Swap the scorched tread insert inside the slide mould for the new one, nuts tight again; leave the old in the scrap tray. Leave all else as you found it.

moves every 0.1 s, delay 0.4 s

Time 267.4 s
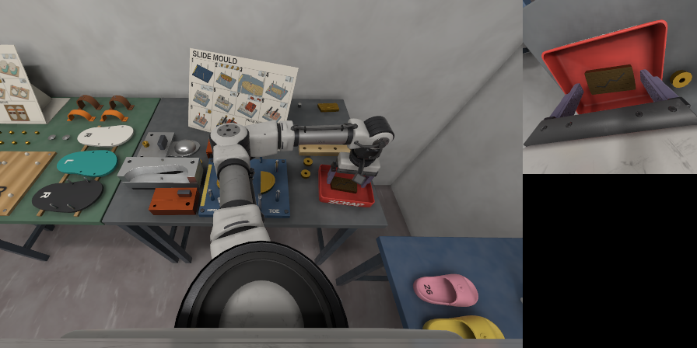C555 R573646338500600500401500515103e483589329 E500554

R494502561500492500500e509497502
R494503565500491500500e516497503
R494503564500491500500e520497503
R494503556501493500500e520495503
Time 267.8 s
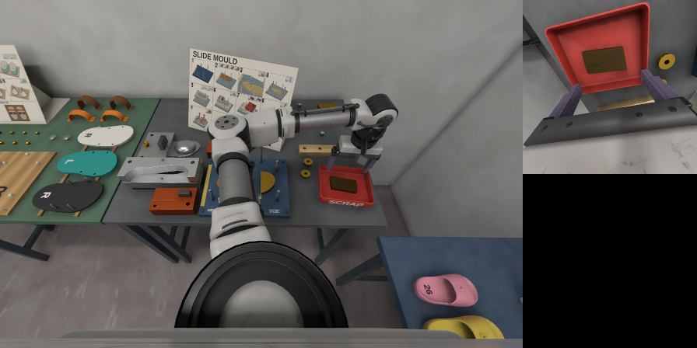C555 R572639351500600500400500509110e484585330 E500554

R495502546501494500500
R497501532501496500500
R499501520501497500500
R499501509
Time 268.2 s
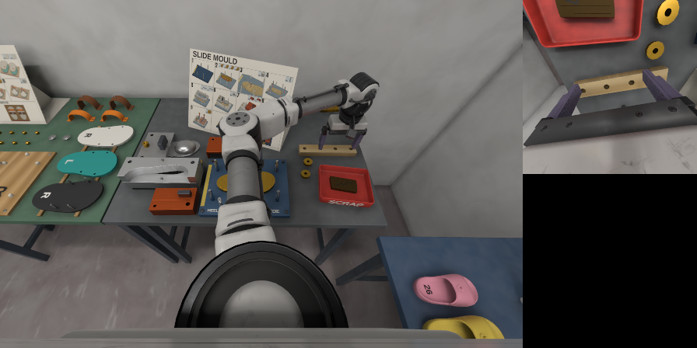C555 R570640376500600499400500497110e491583331 E500554

hold
hold
hold
R501500501e500493500
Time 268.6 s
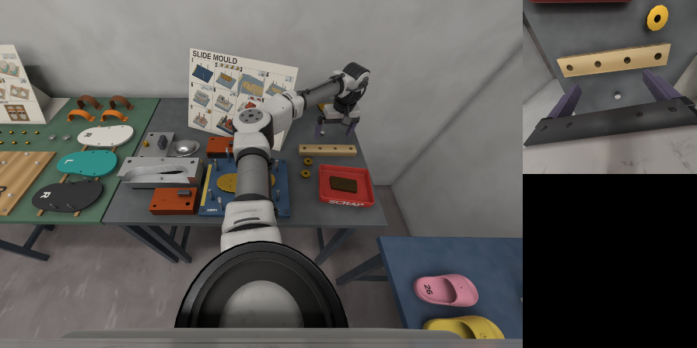C555 R569640386500600499400500492110e497583332 E500554

Re500478501
Re500469502
hold
hold
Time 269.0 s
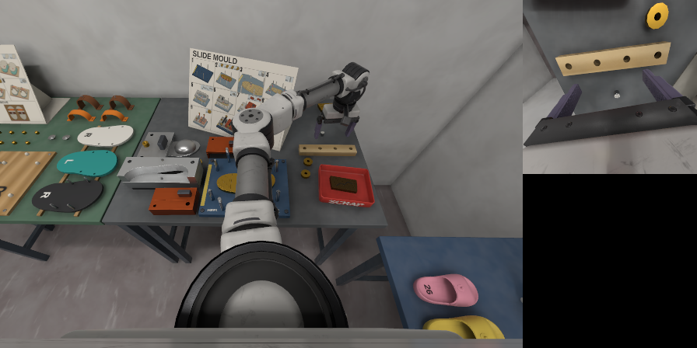C555 R569641386500600500400500492110e496582332 E500554

R500502499
Re513446496
Re519434494
R497495503e520444492
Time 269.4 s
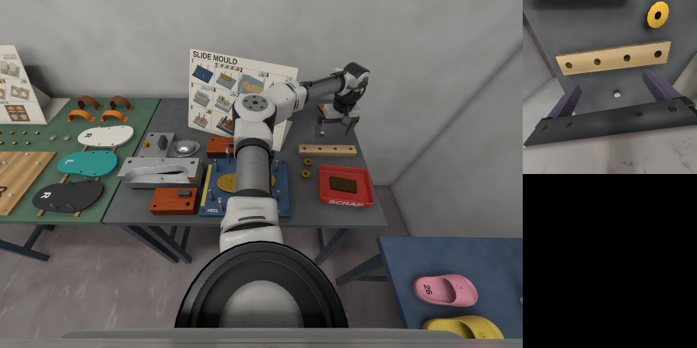C555 R569641386500600500400500492110e497574332 E500554

Re517467493
Re517475493
Re519477493
Re516483494
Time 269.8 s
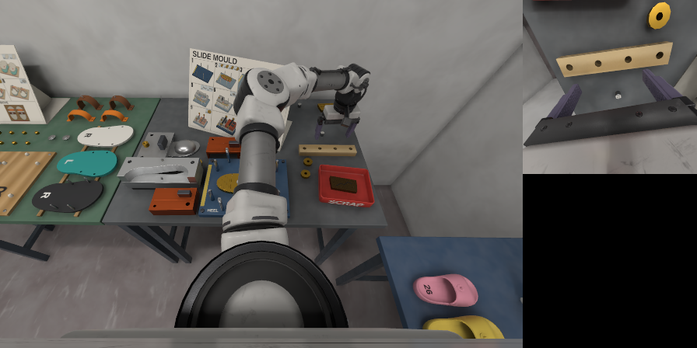C555 R569641386500600500400500492110e502556330 E500554

hold
hold
hold
B505499500
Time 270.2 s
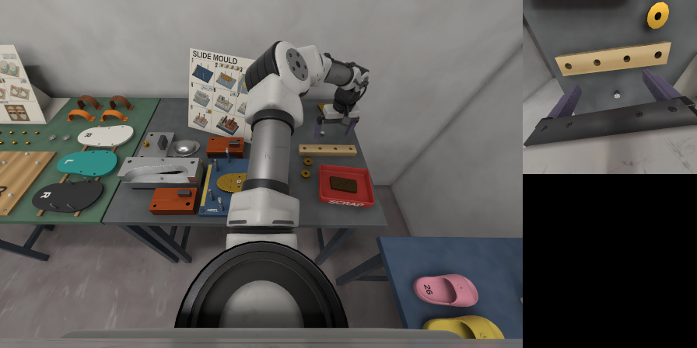C555 R569641386500600500400500492110e509547327 E500554

B515496500
B530493499
B543490498
B553487498
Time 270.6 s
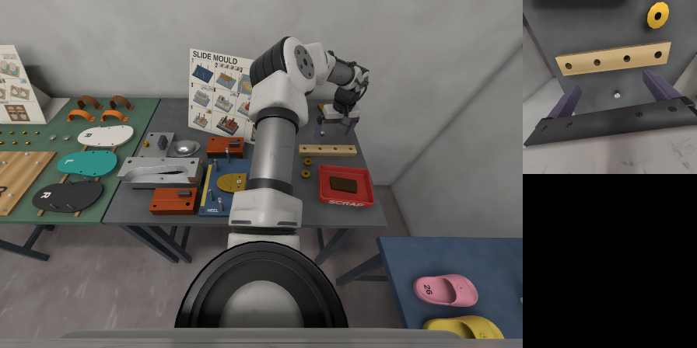C555 R569641386500600500400500492110e510547328 E500554

B559485498
B562485498
B560486498
B555487499
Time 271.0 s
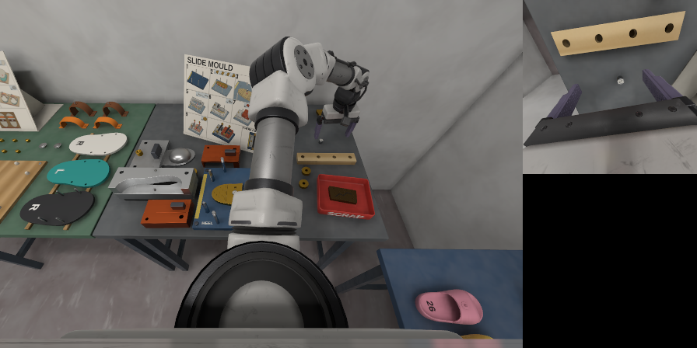C555 R569641386500600500400500492110e510547327 E500554

B546489499
B534491499
B519495499
hold
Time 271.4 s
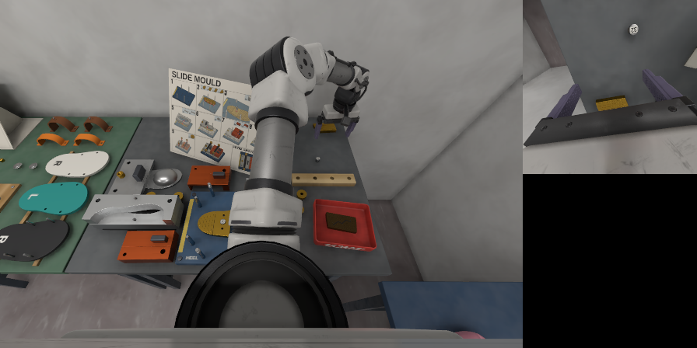C555 R569641386500600500400500492110e510546327 E500554

hold
hold
hold
hold
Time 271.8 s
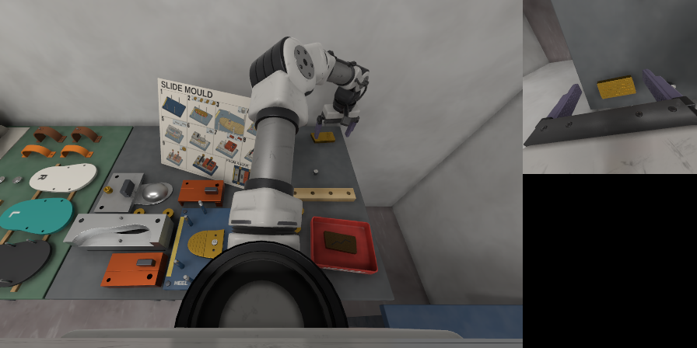C555 R569641386500600500400500492110e510547327 E500554

hold
hold
R499498508500499500500e499508503
R498497517500497500500e500516505
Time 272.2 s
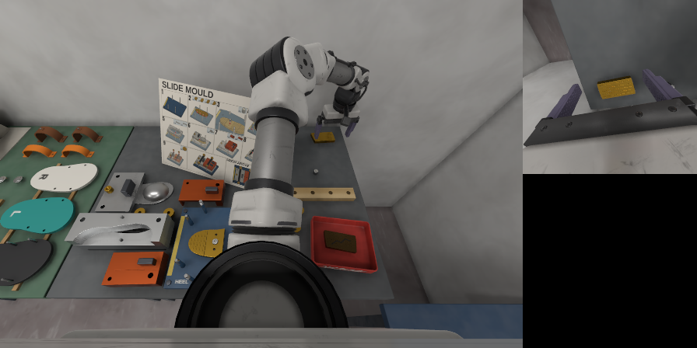C555 R569641386500600500400500492110e510547327 E500554

R496496524500496500500e502522506
R496497525500496500500e506525506
R497503519500497500500e504525505
R498511511e503521504
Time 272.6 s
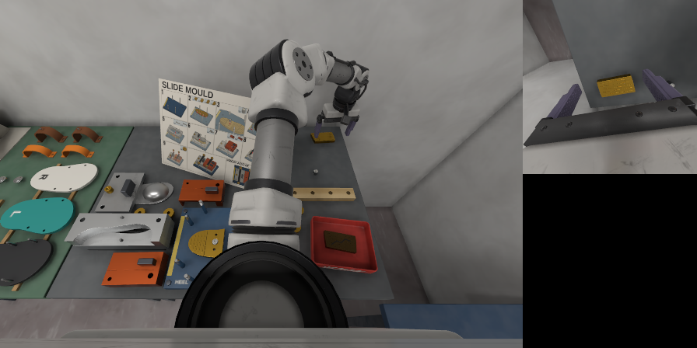C555 R569640389500600500400500490110e510550328 E500554

R499512504501499500500e499513503
R500509501
R500505500
R500503500
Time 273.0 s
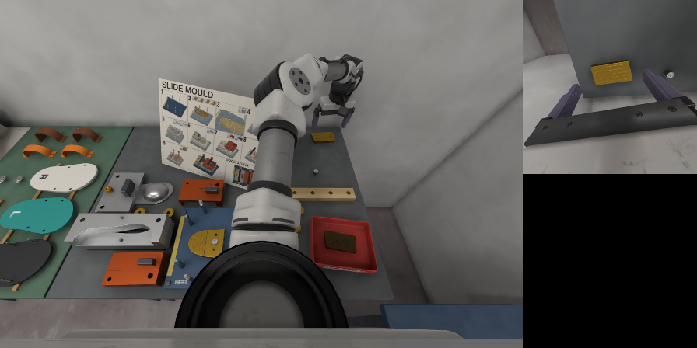C555 R568641397500600499401500486110e511559330 E500554

hold
R500501500
hold
hold
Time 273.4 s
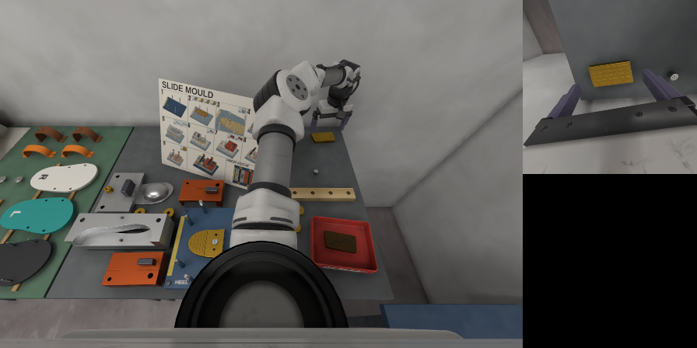C555 R568644398500600500401500486110e511561330 E500554

R500508499
R499516498e498513503
R499522499e499517503
R500523500
R500518500500500500500
R500513499
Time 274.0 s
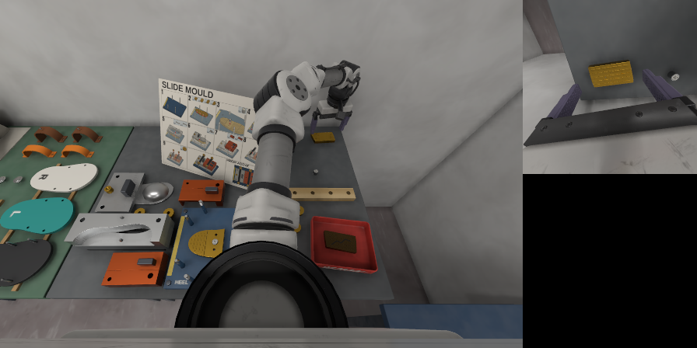C555 R568646397500600500401500486110e510564331 E500554

R500506500
hold
hold
R500500500500500500460
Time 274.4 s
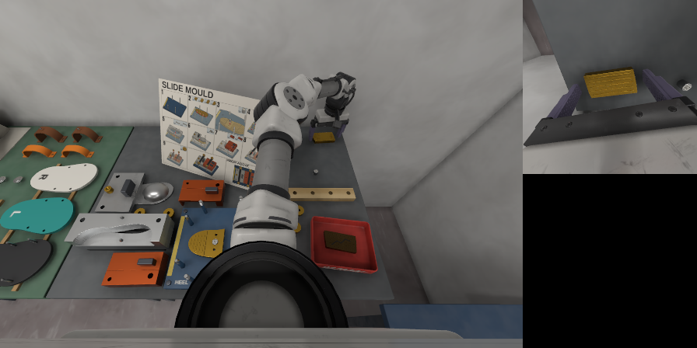C555 R567654397500600500401500486110e511569331 E500554

R500500500500500500460
R500500500500500500460
hold
R500500500500500500460
R500500500500500500460
R500500500500500500490
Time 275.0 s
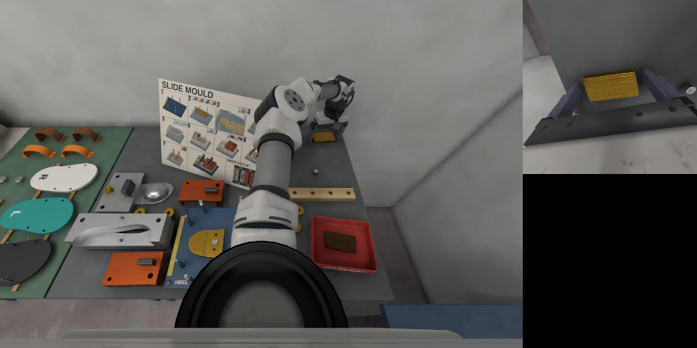C555 R567656397500600500401500486110e511569331 E500554

R500500500500500500490
R500500500500500500490
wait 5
R500489500
R500476500
R501459500
R502450497e495471497
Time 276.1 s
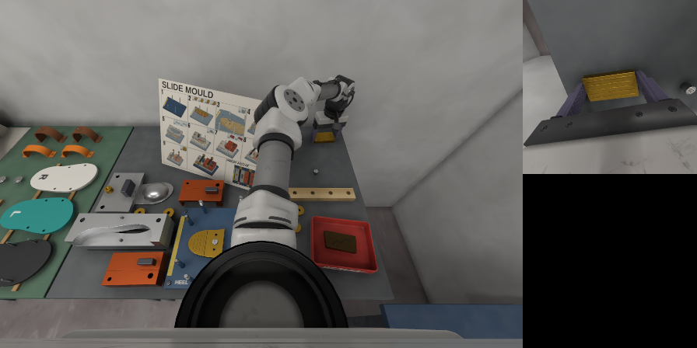C555 R567656397500600500401500486088e511569331 E500554

R507456489e495469496
R511470481e496473496
R512485481
R508493487
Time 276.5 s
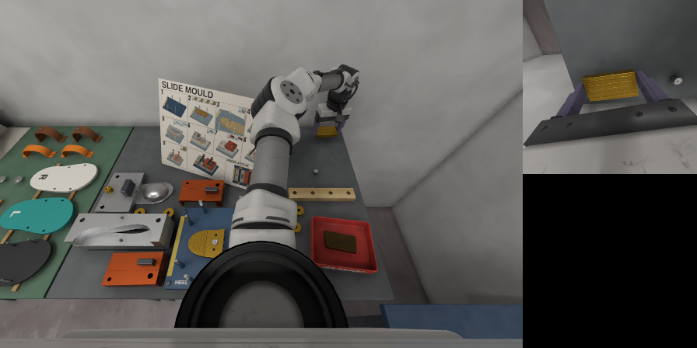C555 R568642396500600500401500486088e509561331 E500554

R505498492
hold
hold
hold
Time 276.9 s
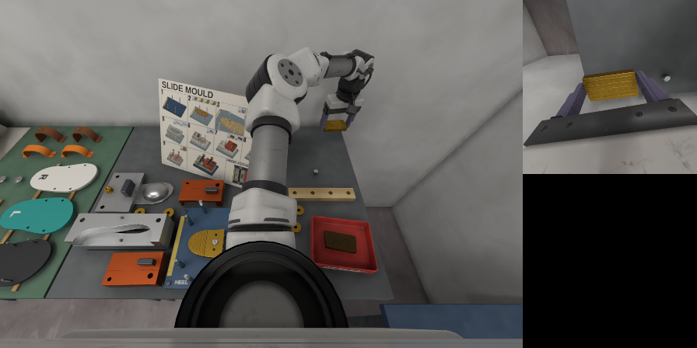C555 R572634390500600500401500486088e507554329 E500554

B496501500
B487504500
B474509500
B461514500
B450517500
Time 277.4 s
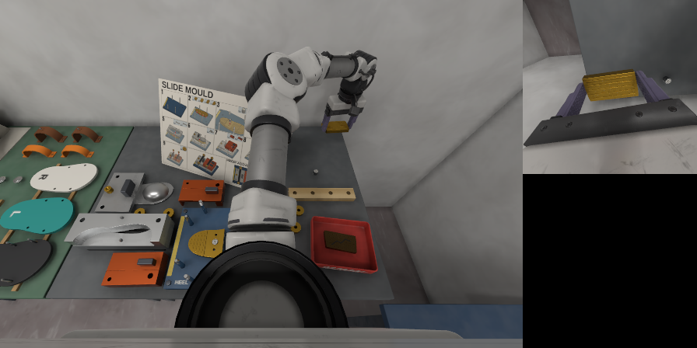C555 R572634389500600500401500486088e507553329 E500554

B443519500
B440521500
B441521500
B445519500
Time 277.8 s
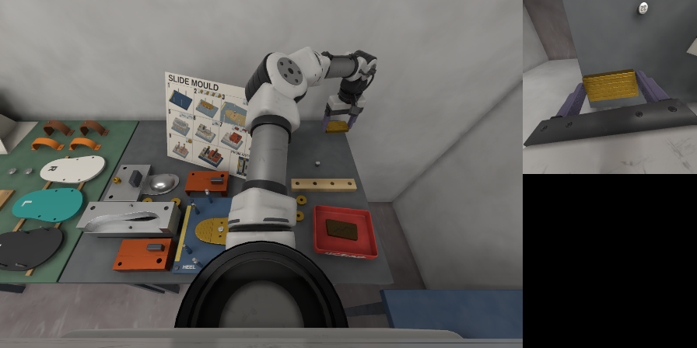C555 R572634389500600500401500486088e507553329 E500554

B452516500
B462513500
B475509500
B489504500
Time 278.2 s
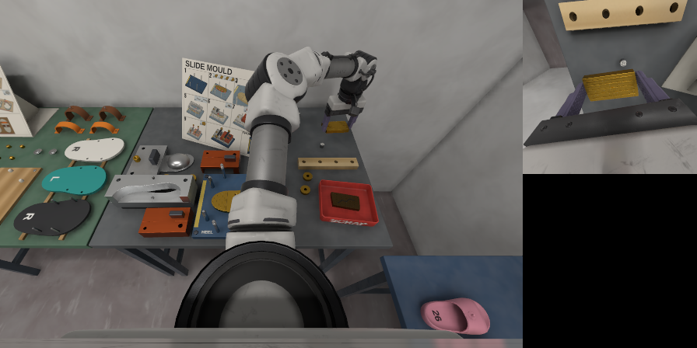C555 R572633389500600500401500486088e507553329 E500554

hold
hold
hold
hold
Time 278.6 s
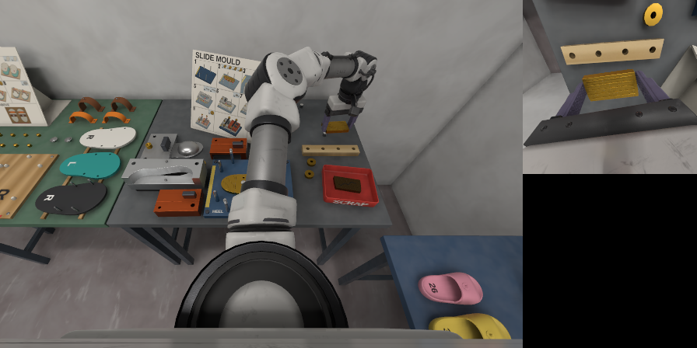C555 R572633389500600500401500486088e507553330 E500554

hold
hold
R499489499500501500500
R495480496500503500500
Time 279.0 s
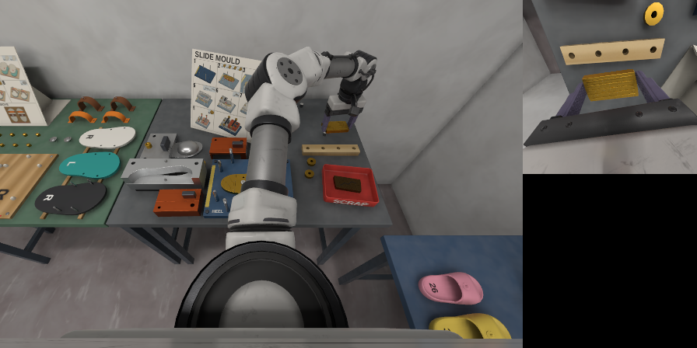C555 R572634389500600500401500486088e507553329 E500554

R485479490500509500500
R473486482500517500500e461486496
R460491474500525500500e446486493
R452493468500530500500e436494491
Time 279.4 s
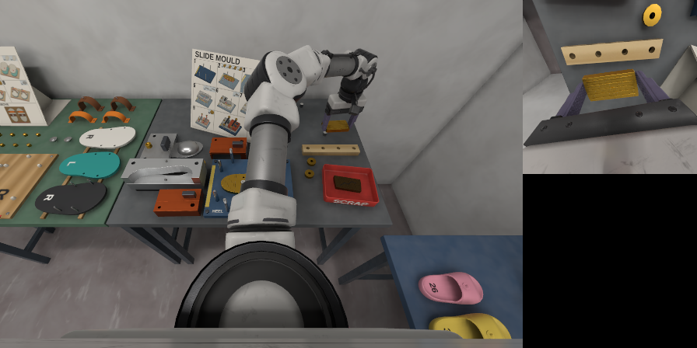C555 R572630388500600500401500488088e506551329 E500554

R448493465499532501500e434500487
R448494465499532501500e434507483
R448494465499533500500e439501477
R448494464499533500500
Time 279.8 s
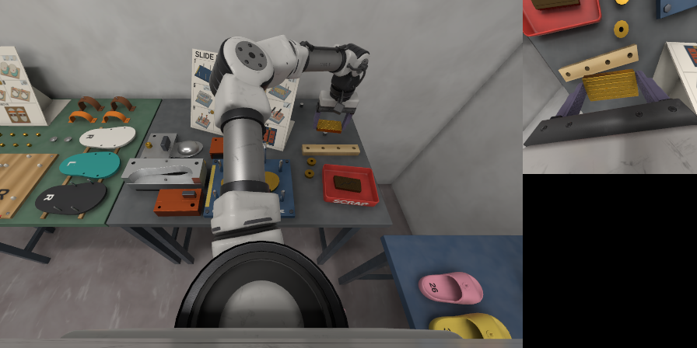C555 R557626379500600501402500520088e485546326 E500554

R448493464500533501500
R448494464500533501500e446510467
R448495465499533500500
R448496465499532500500
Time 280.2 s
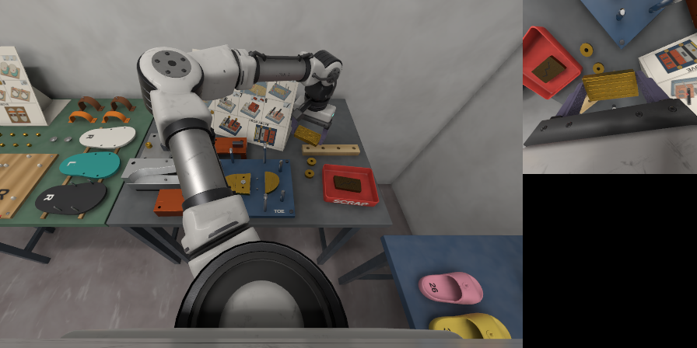C555 R535623365500600500422500562088e459546317 E500554

R450498466499531501500
R454505468499530501500e463507457
R464522475499524500500e472514467
R475537483499516500500e481520480
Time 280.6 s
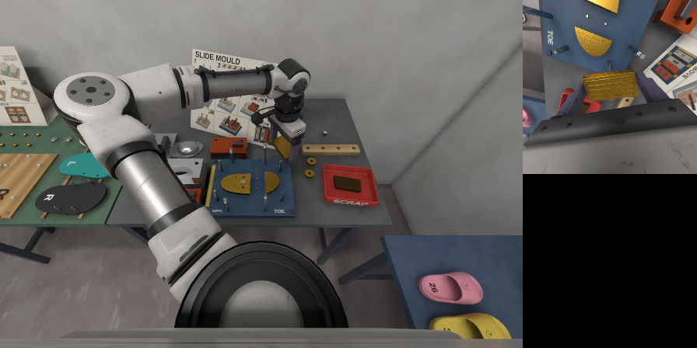C555 R513622350500600501458500591088e437550302 E500554

R487542491500508500500e492521494
R496539497500503500500e497520502
R499527499e500514504
R500515500
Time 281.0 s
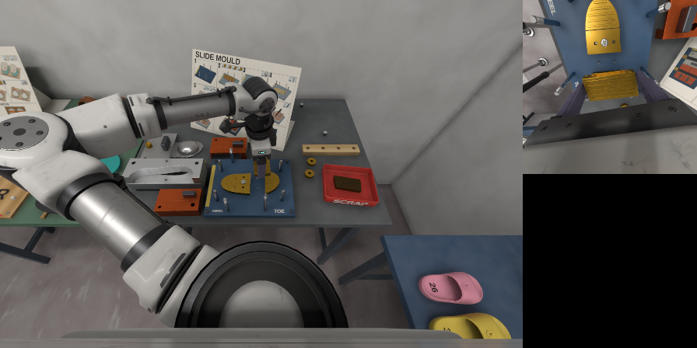C555 R498630340500600500491500600088e425555289 E500554

R500507500
R500503500
hold
R500499500
